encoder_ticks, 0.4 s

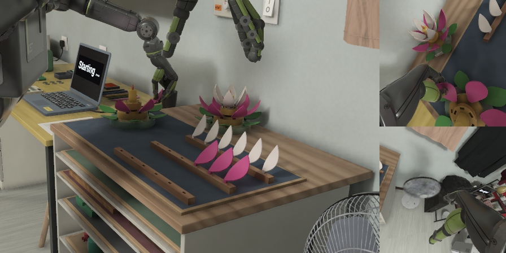R joints 79 79 -43 114 -98 93 -149, 422 -379 387, 0 -1 -100, 100 0 0, 96, tips 15 -12 123, 21 106 124, 4 106 125, -13 107 122, -28 104 102. L joints 25 91 -44 96 82 -54 13, 372 523 94, -33 0 -95, -94 -9 32, 0, tips 15 -41 123, 24 -52 125, 6 -52 125, -10 -43 56, -22 -41 51. Torso joints 455. Base. Camera 334 -1085 493, 9 95 -29, 100 -8 4
2951,2944,1561,3344,934,3111,353,96,15,-12,123,21,106,124,4,106,125,-13,107,122,-28,104,102,2331,3079,1547,3141,2984,1439,2199,0,15,-41,123,24,-52,125,6,-52,125,-10,-43,56,-22,-41,51,455,0,0,2048

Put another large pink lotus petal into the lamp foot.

2951,2945,1562,3345,935,3111,353,96,15,-12,123,21,106,124,4,106,125,-13,107,122,-28,104,102,2295,3144,1501,3198,2954,1595,2280,0,18,-70,108,19,-36,118,4,-36,116,-10,-43,57,-21,-41,52,455,0,0,2048
